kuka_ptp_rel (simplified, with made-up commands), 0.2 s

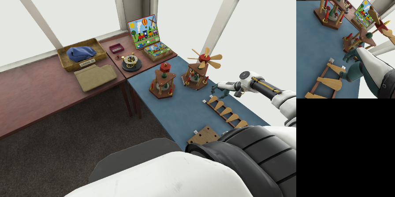R joints -17 74 72 112 -42 -55, 333 -624 93, 0 0 -100, 95 30 0, 40, tips 15 20 124, 24 74 125, 6 74 125, -10 40 66, -21 39 60. Torso joints 442. Base. Camera 58 -29 732, 52 -18 -83, -32 -95 0

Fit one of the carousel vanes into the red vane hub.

PTP_REL {A1 3.22, A2 -3.12, A3 -1.76, A4 -3.86, A5 -2.01, A6 -0.14}
GRIP(39.3)
